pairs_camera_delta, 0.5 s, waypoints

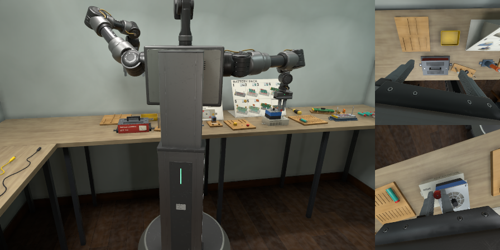R 642 -109 1628, 0 95 32, -99 4 -11, 18. L -355 -338 1591, 0 94 34, 100 3 -8, 110. Base. Camera 1356, 0 -94 -34

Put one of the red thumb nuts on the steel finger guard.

R: position x=+0 y=+0 z=+0 rotation rx=+0.2 ry=+58.3 rz=+19.9 grip=-18 | L: position x=+0 y=+0 z=+0 | base forward=+0 left=+0 turn_left=+0.0
